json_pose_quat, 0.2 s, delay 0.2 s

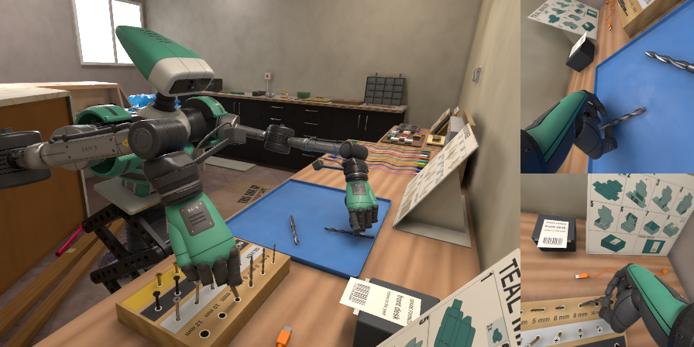R 625 -407 128, -7 36 -93, 85 -47 -24, 0, tips 18 35 106, 19 53 108, 7 45 63, -10 43 56, -22 41 51. L 723 53 13, 13 6 -99, -38 93 0, 10, tips 17 -29 106, 18 -65 107, 7 -44 73, -10 -40 65, -21 -39 59. Base. Camera 862 -737 426, -46 83 -32, 87 49 4
{"right": {"position": [0.625, -0.407, 0.128], "rotation": [0.175, -0.855, -0.485, -0.057], "gripper": 0.000, "thumb": [0.018, 0.035, 0.106], "index": [0.019, 0.053, 0.108], "middle": [0.007, 0.045, 0.063], "ring": [-0.010, 0.043, 0.056], "little": [-0.022, 0.041, 0.051]}, "left": {"position": [0.723, 0.053, 0.013], "rotation": [0.069, -0.193, 0.979, 0.016], "gripper": 0.010, "thumb": [0.017, -0.029, 0.106], "index": [0.018, -0.065, 0.107], "middle": [0.007, -0.044, 0.073], "ring": [-0.010, -0.040, 0.065], "little": [-0.021, -0.039, 0.059]}, "base": [0.000, 0.000, 0.000]}

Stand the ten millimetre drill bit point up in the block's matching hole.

{"right": {"position": [0.625, -0.405, 0.120], "rotation": [0.176, -0.855, -0.485, -0.057], "thumb": [0.019, 0.042, 0.103], "index": [0.020, 0.047, 0.104], "little": [-0.021, 0.041, 0.051]}, "left": {"position": [0.720, 0.053, -0.005], "thumb": [0.018, -0.030, 0.106], "index": [0.018, -0.064, 0.108], "middle": [0.007, -0.043, 0.074], "little": [-0.021, -0.039, 0.060]}}
